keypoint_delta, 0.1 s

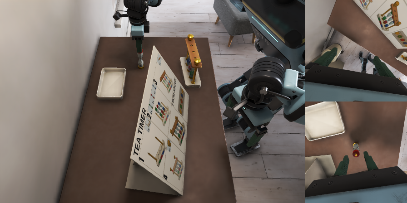R -64 675 801, 0 100 1, 1 -1 100, 46. L 250 602 355, 0 100 0, -33 0 94, 110. Base. Camera 809, -1 80 59, 100 1 0

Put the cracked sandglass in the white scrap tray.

R501521499500500500500500500 L500500500 B500500500
